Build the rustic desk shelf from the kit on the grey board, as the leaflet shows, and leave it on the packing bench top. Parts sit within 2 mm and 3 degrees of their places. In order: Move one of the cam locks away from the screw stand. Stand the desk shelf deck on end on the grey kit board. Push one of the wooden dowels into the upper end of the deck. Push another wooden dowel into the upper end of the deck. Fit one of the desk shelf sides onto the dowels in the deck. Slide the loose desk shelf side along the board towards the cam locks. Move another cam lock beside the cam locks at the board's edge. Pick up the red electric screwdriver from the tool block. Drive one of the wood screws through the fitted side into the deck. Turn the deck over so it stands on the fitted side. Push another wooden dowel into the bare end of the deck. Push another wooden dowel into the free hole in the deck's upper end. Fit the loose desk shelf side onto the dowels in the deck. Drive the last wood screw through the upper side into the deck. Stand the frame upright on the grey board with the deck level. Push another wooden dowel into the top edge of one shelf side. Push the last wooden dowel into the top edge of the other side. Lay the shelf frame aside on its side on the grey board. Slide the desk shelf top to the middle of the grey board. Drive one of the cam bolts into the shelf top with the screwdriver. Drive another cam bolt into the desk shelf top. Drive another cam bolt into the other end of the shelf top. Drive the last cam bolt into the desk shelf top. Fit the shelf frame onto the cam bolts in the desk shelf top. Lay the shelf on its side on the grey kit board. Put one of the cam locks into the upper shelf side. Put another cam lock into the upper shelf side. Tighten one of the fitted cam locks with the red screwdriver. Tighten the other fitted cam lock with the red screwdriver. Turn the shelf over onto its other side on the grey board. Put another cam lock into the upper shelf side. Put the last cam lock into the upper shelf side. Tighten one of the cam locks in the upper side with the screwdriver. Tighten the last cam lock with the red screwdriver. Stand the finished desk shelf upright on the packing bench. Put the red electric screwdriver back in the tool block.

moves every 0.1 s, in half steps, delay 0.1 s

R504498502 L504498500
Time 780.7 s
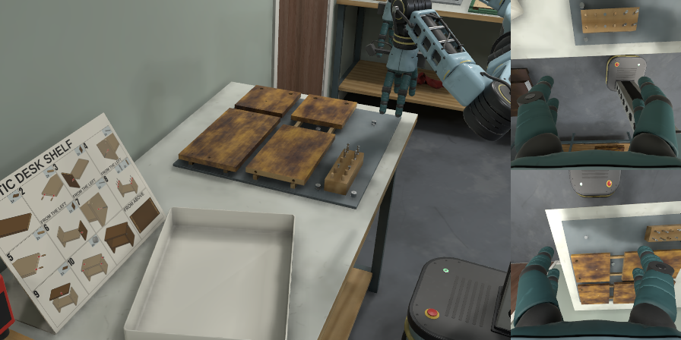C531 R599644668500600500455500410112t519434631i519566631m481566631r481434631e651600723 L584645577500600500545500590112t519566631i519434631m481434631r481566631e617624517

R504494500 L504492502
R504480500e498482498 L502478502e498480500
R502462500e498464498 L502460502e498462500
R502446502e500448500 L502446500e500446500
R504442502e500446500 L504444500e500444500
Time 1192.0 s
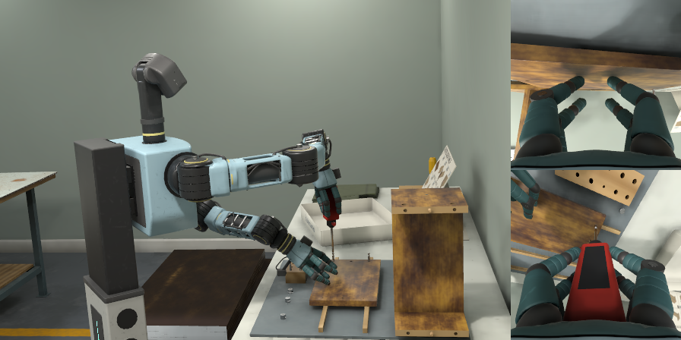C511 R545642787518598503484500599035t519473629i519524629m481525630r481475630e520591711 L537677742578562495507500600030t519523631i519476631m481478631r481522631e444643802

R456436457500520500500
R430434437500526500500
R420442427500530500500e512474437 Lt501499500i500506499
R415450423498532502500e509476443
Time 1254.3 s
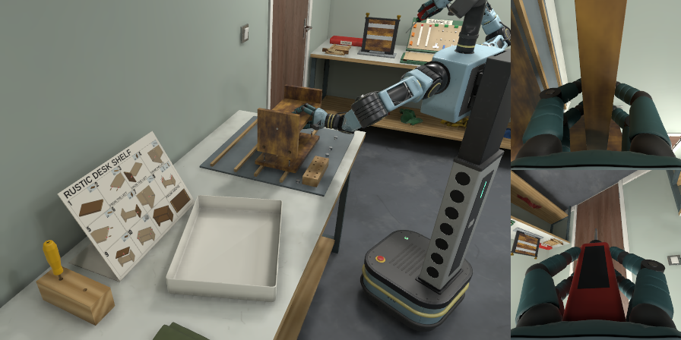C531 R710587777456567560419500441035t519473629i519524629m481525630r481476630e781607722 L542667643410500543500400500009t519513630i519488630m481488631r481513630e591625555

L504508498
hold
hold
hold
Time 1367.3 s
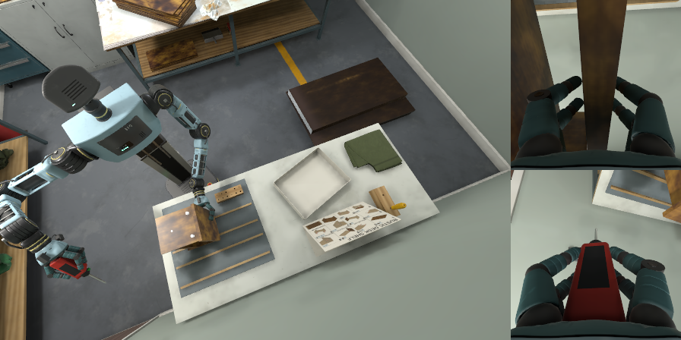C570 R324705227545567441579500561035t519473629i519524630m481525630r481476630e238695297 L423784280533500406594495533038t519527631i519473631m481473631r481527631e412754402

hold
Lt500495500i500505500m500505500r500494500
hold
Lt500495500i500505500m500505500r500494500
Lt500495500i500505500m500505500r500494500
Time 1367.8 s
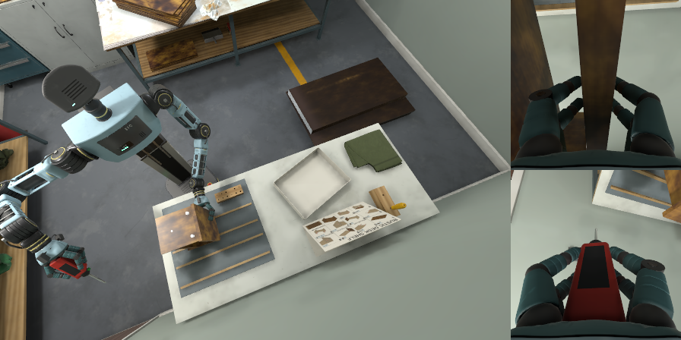C570 R324705227545567441579500561035t519473629i519524630m481525630r481476630e238695297 L423784280533500406594495533030t519523631i519477631m481477631r481522631e412755402

Lt500495500i500505500m500505500r500494500
Lt500495500i500505500m500505500r500494500
Lt500495500i500505500m500505500r500494500
Lt500495500i500505500m500505500r500494500
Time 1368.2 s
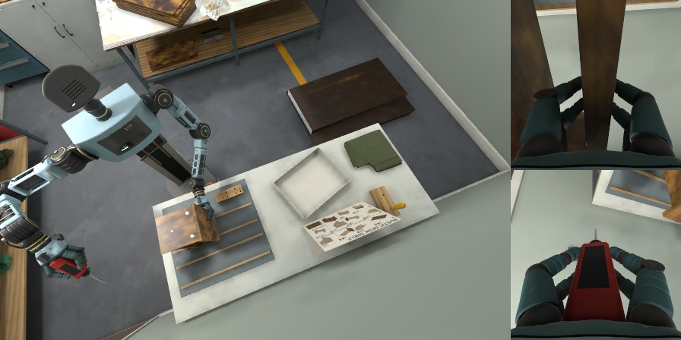C570 R324705227545567441579500561035t519473629i519524630m481525630r481476630e238695297 L423784280533500406594495533019t519517631i519482631m481482631r481516631e412755402

Lt500495500i500505500m500505500r500499500
Lt500500499i500505500m500503500r500500499
Lt500487494i500520491m500520491r500478490
Lt500473485i500537475m500537475r500460473
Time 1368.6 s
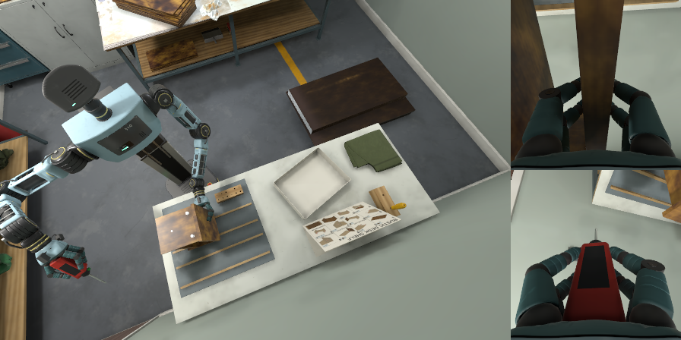C570 R324705227545567441579500561035t519473629i519524630m481525630r481476630e238695297 L423784280533500406594495533011t519514631i519487631m481486631r481514631e412755402

Lt500465476i500546459m500546459r500451456
hold
Lt500467477r500453457
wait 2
R509492528504494507500
R519488552509488511500
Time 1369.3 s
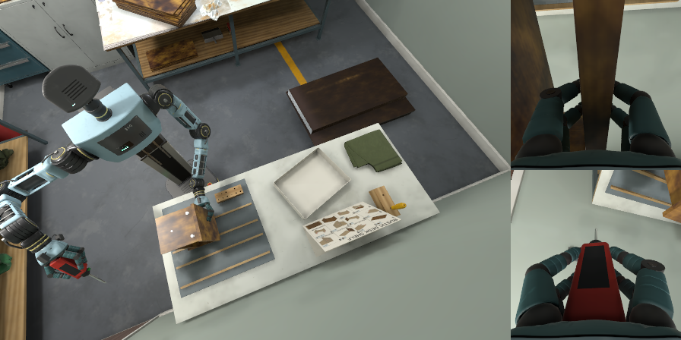C570 R324705227545567441579500561035t519473629i519524630m481525630r481476630e238695297 L423784280533500406594495533009t519512630i519487631m481487631r481512631e412754402

R535482581516478518500
R546480600519474524500
R550476612522470527500
R551476617523468528500
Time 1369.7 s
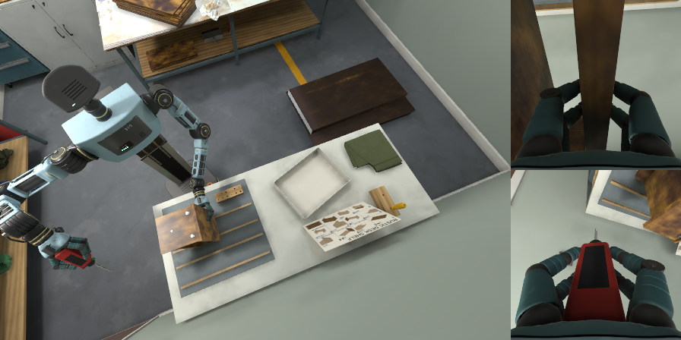C570 R330703240544576452572502570035t519473629i519524630m481525630r481476630e242693291 L423784280533500406594495533009t519512630i519487631m481487631r481512631e412754402

R553476618525468529500
R559478615525468529500
R574480605523470528500
R592482586522474524500e616450429
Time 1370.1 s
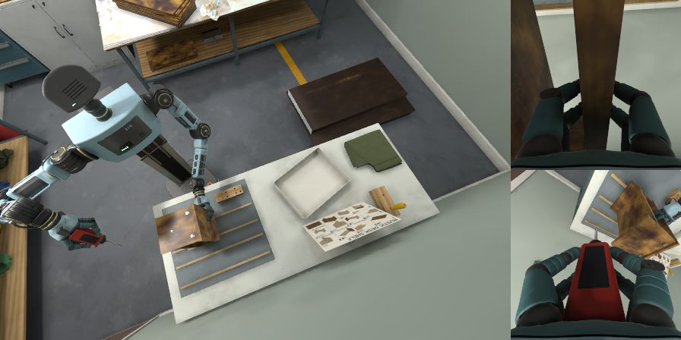C570 R339700259537588471558503582035t519473629i519524630m481525630r481476630e254687280 L423784280533500406594495533009t519512630i519487631m481487631r481512631e412754402

R613488553517482520500e629448436
R626494522514490514500
R633498498510498510500
R636500486507500507500i500455470
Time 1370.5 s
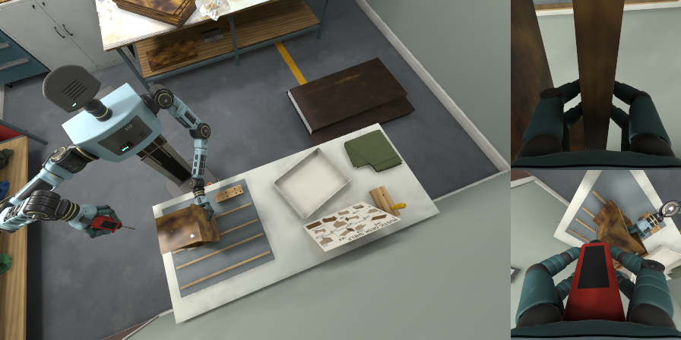C570 R358698267529594484549500587035t519473629i519524630m481525630r481476630e276679270 L423784280533500406594495533009t519512630i519487631m481487631r481512631e412755402

R635500481504502504500
R637500479504502504500
R635500478504504504500e633476509
R635500478504504504500
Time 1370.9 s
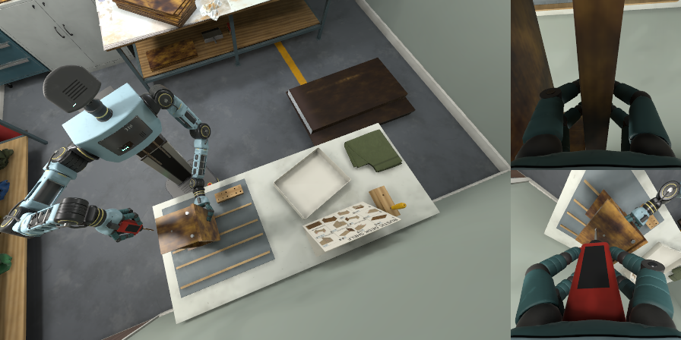C570 R381699263524596488550498587035t519473629i519524629m481525630r481476630e300675268 L423784280533500406594495533009t519512630i519487631m481487631r481512631e412755403

R635500478504504504500
R634500479503502503500 Lt500468478i500545458
R628502479503502503500
R616506481503502503500
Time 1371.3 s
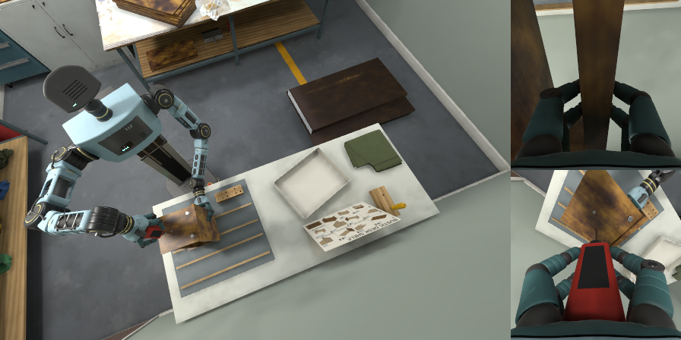C570 R404699259520597491551497586035t519473629i519524629m481525630r481476630e324672276 L423784280533500406594495533009t519512630i519488631m481487631r481512631e412755403

R585518487
R552530495
R521526498
hold
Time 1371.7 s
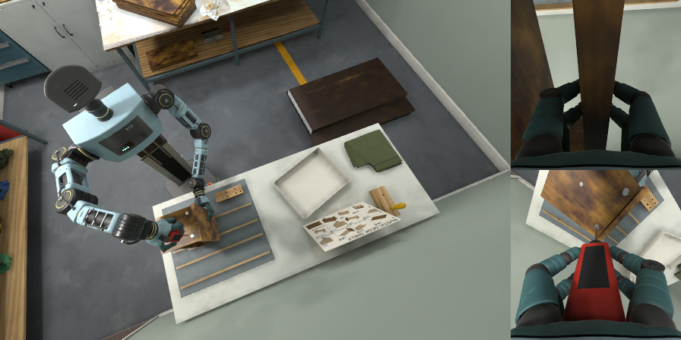C570 R418703257519598493552496585035t519473629i519524629m481525630r481476630e338673284 L423784280533500405594495533009t519512630i519487631m481487631r481512631e412755403

hold
hold
R497498506
hold
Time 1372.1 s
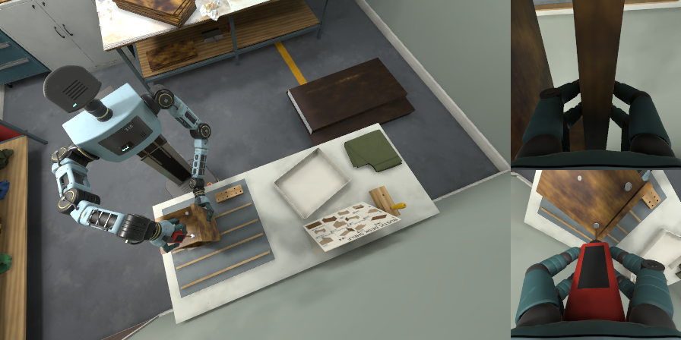C570 R418704256519598492552497585035t519473629i519524629m481525630r481476630e338673284 L423784280533500406594495533009t519512630i519487631m481487631r481512631e412755403

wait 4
R496498501
hold
R494498503
hold
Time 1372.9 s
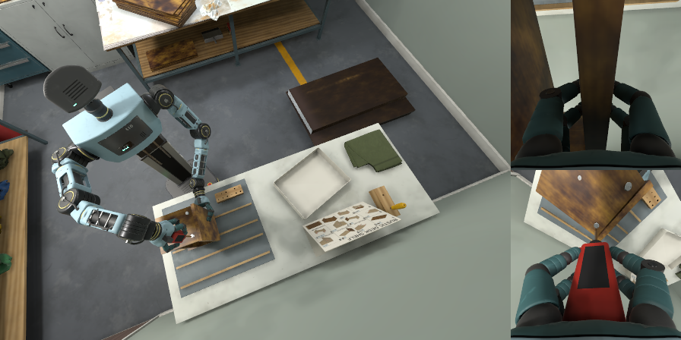C570 R418705256519598492552497585035t519473629i519524629m481525630r481476630e338674284 L423784280533500406594495533009t519512630i519487631m481487631r481512631e412755403

Lt500468479m500545459
hold
hold
R494502506500502500500
R494508509
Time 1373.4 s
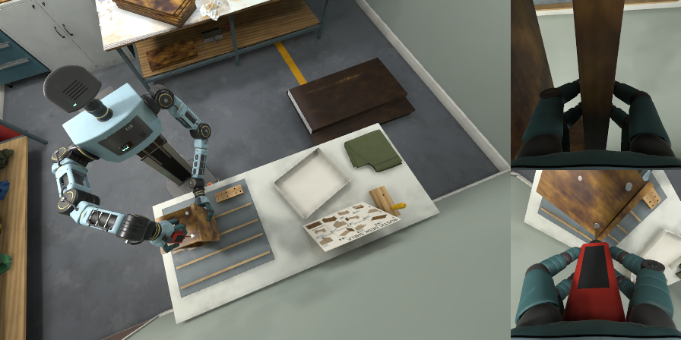C570 R418705256519598492552497585035t519473629i519524629m481525630r481476630e337674283 L423784280533500406594495533009t519512630i519487631m481487631r481512631e412755403

R494512509
R496510507
R496508504
R497508503
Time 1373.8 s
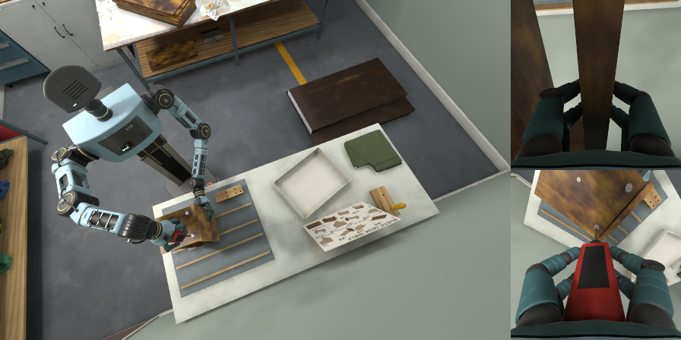C570 R418707256519598492553497585035t519473629i519524629m481525630r481476630e336675282 L423784280533500406594495533009t519512630i519487631m481487631r481512631e412755403

R497510503
R499512504
R499512504
R499512504500500500500
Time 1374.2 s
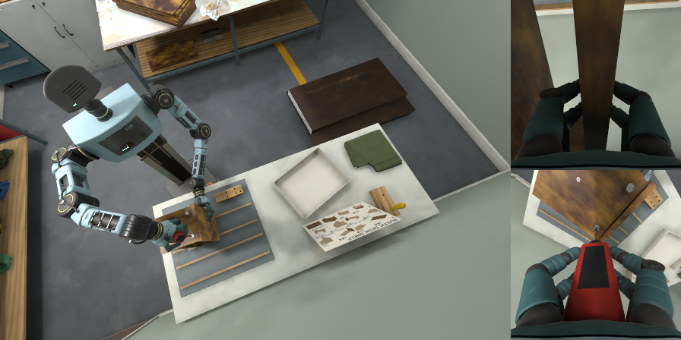C570 R418709256519598492553496585035t519473629i519524629m481525630r481476630e336676281 L423784280533500406594495533009t519512630i519487631m481487631r481512631e412755403

hold
R497506503
R497502503
hold
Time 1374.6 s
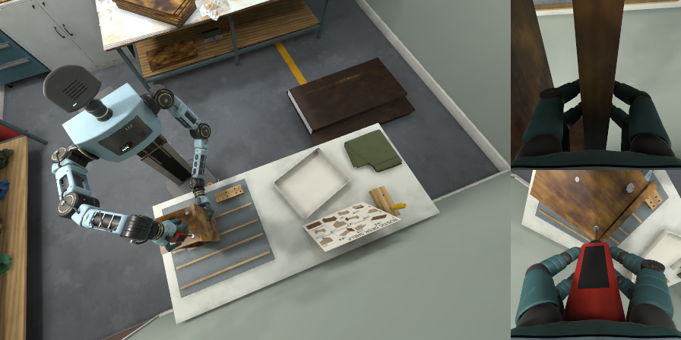C570 R418710257520598492553496585035t519473629i519524629m481525630r481476630e336677281 L423784280533500406594495533009t519512630i519487631m481487631r481512631e412755403

hold
R497504503
R497506503
R497508503
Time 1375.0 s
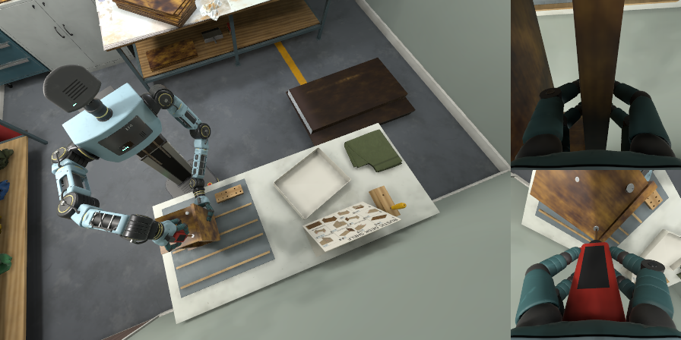C570 R418710257520598492553496585035t519473629i519524629m481525630r481476630e335677281 L423784280533500406594495533009t519512630i519487631m481487631r481512631e412755402

hold
R500510503
Lt500469480i500545457
hold
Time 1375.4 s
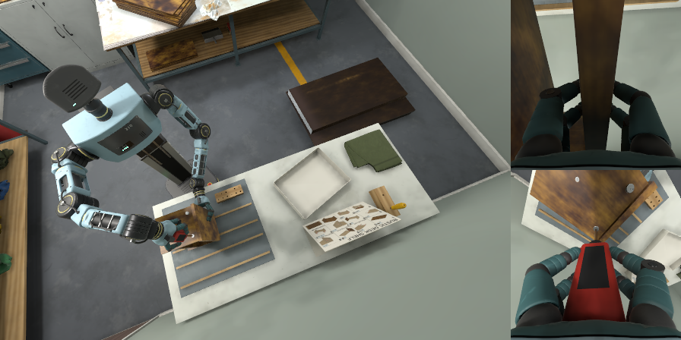C570 R418710257520598492553496585035t519473629i519524629m481525630r481476630e335677281 L423784280533500406594495533009t519512630i519488631m481487631r481512631e412755402

hold
hold
hold
R499508501
hold
R499510501
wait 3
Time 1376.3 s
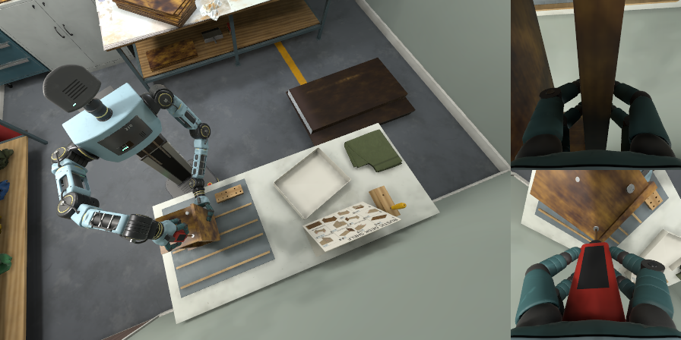C570 R418710257520598492552496585035t519473629i519524629m481525630r481476630e335677281 L423784280533500406594495533009t519512630i519488631m481487631r481512631e412755402

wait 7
R497482506
R493460516
R480448553
R463452595
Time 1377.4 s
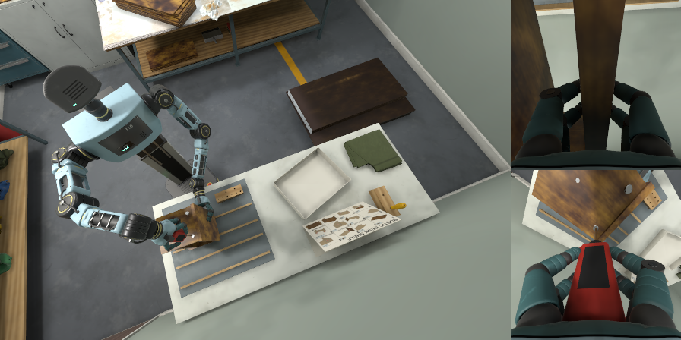C570 R417706259520598492553496585035t519473629i519524629m481525630r481476630e335675281 L423784280533500406594495533009t519512630i519488631m481487631r481512631e412755403

R453464624500500500500e449484473
R448474628
R461496601
R476516568
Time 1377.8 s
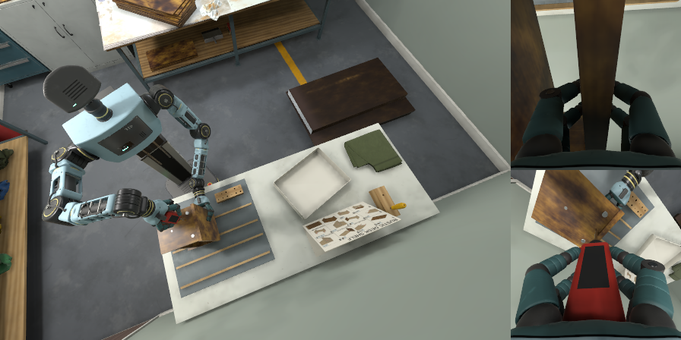C570 R410701278520598491553497585035t519473629i519524629m481525630r481476630e327673277 L423784280533500406594495533009t519512630i519488631m481487631r481512631e412755403

R491522533
hold
R497502506
hold
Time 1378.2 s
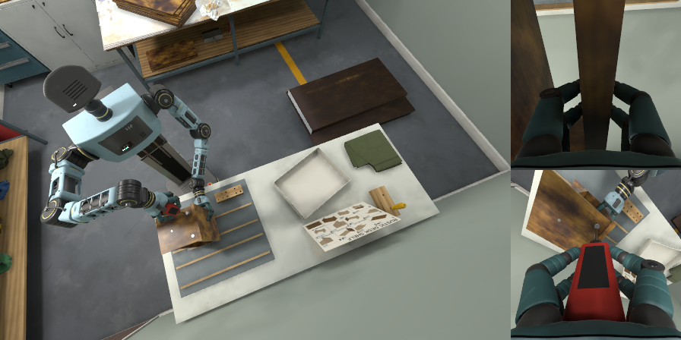C570 R409705282520598492553496585035t519473629i519524629m481525630r481476630e326674276 L423784280533500406594495533009t519512630i519488631m481487631r481512631e412755403

hold
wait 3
Lt500469481i500545456m500545457
R501498504
hold
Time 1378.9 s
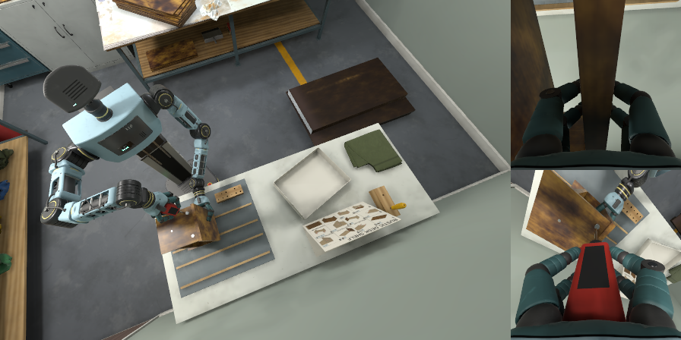C570 R409704282520598492553496585035t519473629i519524629m481525630r481476630e326674276 L423784280533500406594495533009t519512630i519488631m481488630r481512631e412755403

hold
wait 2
R500500506
R500504508499498499500
R500508508
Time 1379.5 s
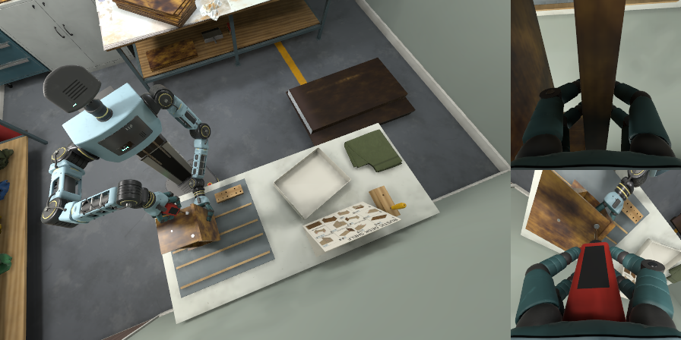C570 R409705282520598492553496585035t519473629i519524629m481525630r481476630e326674276 L423784280533500406594495533009t519512630i519488631m481488630r481512631e412755403

R499510507
R499508504
R499508504
R500508503
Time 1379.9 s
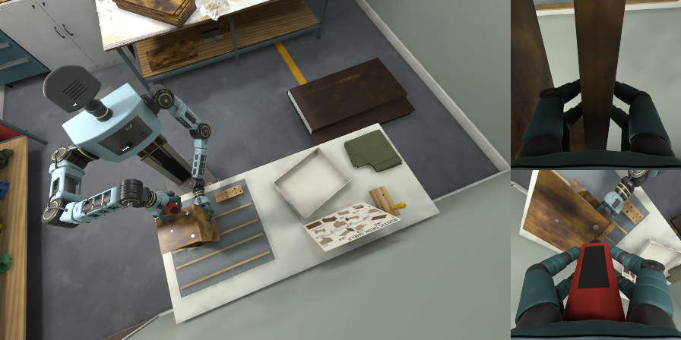C570 R409707283520598492552496585035t519473629i519524629m481525630r481476630e326675275 L423784280533500406594495533009t519512630i519488631m481488630r481512631e412755403

R499510504
R499514504
R500516503
R500516503
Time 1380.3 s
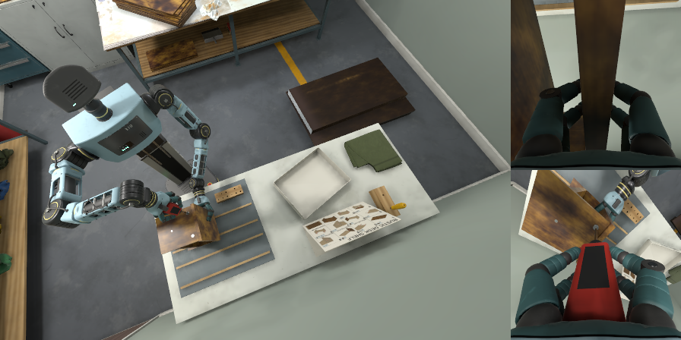C570 R409708283520598492552496585035t519473629i519524629m481525630r481476630e326676275 L423784280533500406594495533009t519512630i519488631m481488630r481512631e412755402

hold
hold
hold
hold
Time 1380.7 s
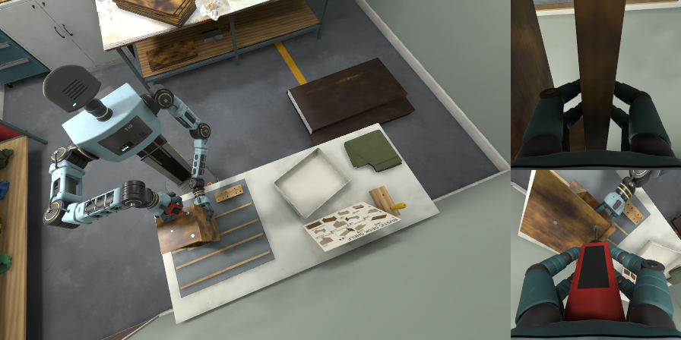C570 R409710283520598492552496585035t519473629i519524629m481525630r481476630e326677275 L423784280533500406594495533009t519512630i519488631m481488630r481512631e412755403

hold
R500502503
R500506503
R500508503
R500508503500500500500
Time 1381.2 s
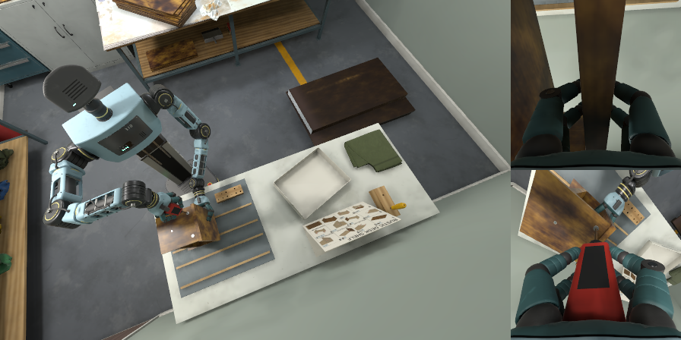C570 R409710283520598492552496585035t519473629i519524629m481525630r481476630e326677275 L423784280533500406594495533009t519512630i519488631m481488630r481512631e412755402

hold
hold
R503510503
hold
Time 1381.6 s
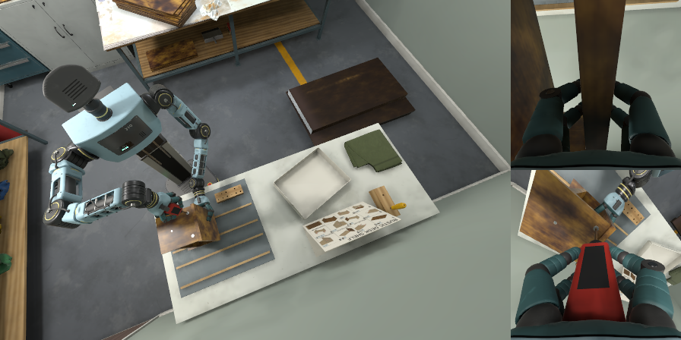C570 R409710283520598492552496585035t519473629i519524629m481525630r481476630e326677275 L423784280533500406594495533009t519512630i519488631m481488630r481512631e412755402

hold
R501508501
hold
hold
hold
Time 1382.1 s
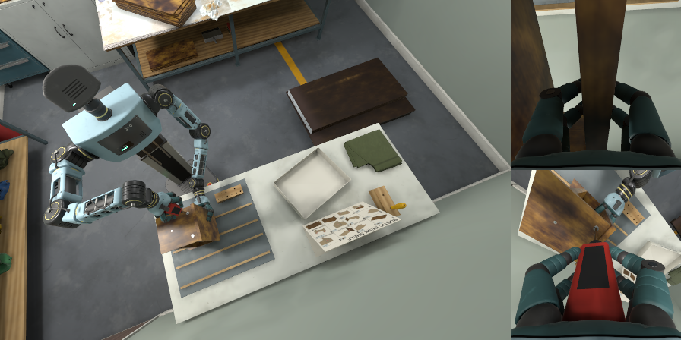C570 R409710283520598492551496586035t519473629i519524629m481525630r481476630e326677275 L423784280533500406594495533009t519512630i519488631m481488630r481512631e412755402

hold
R501510501
hold
hold
hold
Lt500469482m500545458
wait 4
R503508503
hold
hold
R500510503
hold
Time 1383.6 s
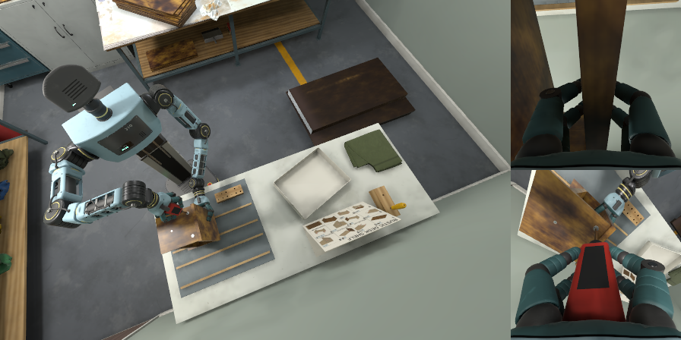C570 R409710283520598492551496586035t519473629i519524629m481525630r481476630e326677275 L423784280533500406594495533009t519513630i519488630m481488630r481512631e412755402

hold
hold
R500486500
R491464494499504499500
